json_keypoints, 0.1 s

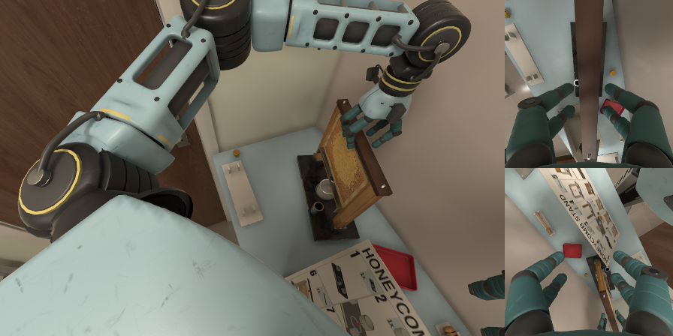R 262 -171 1290, 0 0 -100, -44 90 0, 67, tips 18 -41 131, 19 42 131, -19 42 131, -19 -42 131. L 516 55 1162, -1 0 -100, 68 -74 0, 42, tips 19 29 131, 19 -29 131, -19 -29 131, -19 29 131. Base. Camera 108 45 1519, 42 36 -84, 65 -76 0
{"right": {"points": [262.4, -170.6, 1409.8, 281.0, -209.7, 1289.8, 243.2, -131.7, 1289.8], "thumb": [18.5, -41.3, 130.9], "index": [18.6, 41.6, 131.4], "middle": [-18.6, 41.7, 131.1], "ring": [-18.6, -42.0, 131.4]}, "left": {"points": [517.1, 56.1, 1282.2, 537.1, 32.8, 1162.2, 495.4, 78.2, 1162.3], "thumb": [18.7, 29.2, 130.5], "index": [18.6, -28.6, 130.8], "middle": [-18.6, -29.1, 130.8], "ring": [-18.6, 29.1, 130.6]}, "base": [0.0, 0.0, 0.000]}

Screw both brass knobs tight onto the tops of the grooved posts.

{"right": {"points": [274.7, -167.3, 1396.3, 288.5, -196.5, 1276.3, 260.3, -138.4, 1276.3], "thumb": [18.5, -29.3, 130.9], "index": [18.6, 31.2, 131.4], "middle": [-18.6, 30.4, 131.1], "ring": [-18.6, -31.6, 131.3]}, "left": {"points": [517.2, 56.7, 1298.7, 537.6, 33.5, 1178.6, 495.0, 79.0, 1178.8], "thumb": [18.7, 30.0, 130.5], "index": [18.6, -28.8, 130.8], "middle": [-18.6, -28.8, 130.4], "ring": [-18.6, 29.3, 130.6]}, "base": [-0.1, 0.1, 0.000]}
